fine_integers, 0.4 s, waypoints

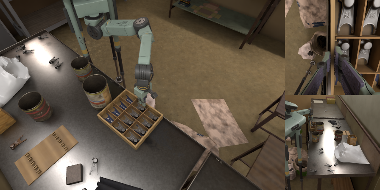R 821 98 47, 0 0 -100, 48 -88 0, 8. Base. Camera 1289 -87 840, -53 20 -82, 37 93 -1
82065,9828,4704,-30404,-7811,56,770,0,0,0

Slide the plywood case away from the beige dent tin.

85318,8942,4806,-30164,-8855,3,23,7,-5,-5
